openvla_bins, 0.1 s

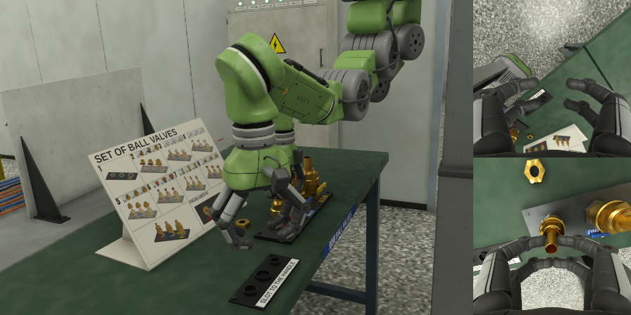R 124 105 1124, 7 95 29, 65 -26 71, 12, tips 18 -14 131, 18 14 130, -18 7 128, -18 -6 128. L 37 123 657, 8 95 29, -94 17 -29, 37, tips 19 27 130, 18 -26 131, -18 -26 130, -18 26 131. Base. Camera 532, -8 -95 -29

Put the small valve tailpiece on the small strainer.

128 128 128 128 128 128 30 128 127 128 128 128 128 128 128 128 128 128 128 128 128 128 128 128 128 75 128 128 128 128 128 128 128 128 128 128 128 128 128 128 128
